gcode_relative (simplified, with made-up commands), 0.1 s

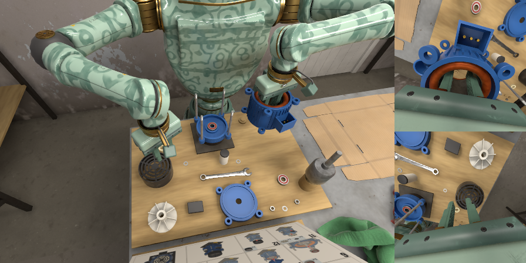R 501 -196 980, 0 0 -100, 60 -80 0, 27. L 383 121 1008, -1 0 -100, 36 -93 -1, 29. Base. Camera 800 -112 1483, -59 2 -81, 7 100 -2

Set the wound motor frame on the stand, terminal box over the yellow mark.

T2 G91 G1 X-1.6 Y-3.3 Z10.4 A0.1 B0.0 C3.7 S42.5
